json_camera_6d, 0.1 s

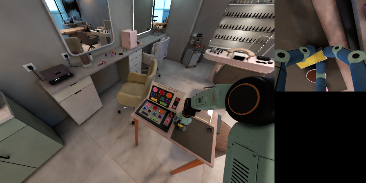R 322 257 703, 0 72 70, -4 -69 72, 19, tips 0 -18 146, 13 7 144, -16 10 146. Base. Camera 689, 0 -72 -69
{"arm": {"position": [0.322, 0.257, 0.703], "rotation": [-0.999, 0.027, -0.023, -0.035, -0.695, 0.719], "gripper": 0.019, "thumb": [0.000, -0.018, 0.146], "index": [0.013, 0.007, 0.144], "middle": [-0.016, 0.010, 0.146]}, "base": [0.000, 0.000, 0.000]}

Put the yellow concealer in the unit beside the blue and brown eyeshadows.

{"arm": {"position": [0.316, 0.234, 0.685], "rotation": [-0.999, 0.030, -0.013, -0.031, -0.735, 0.678], "gripper": 0.004, "thumb": [0.000, -0.010, 0.142], "index": [0.006, 0.004, 0.141], "middle": [-0.006, 0.001, 0.140]}, "base": [0.000, 0.000, 0.000]}
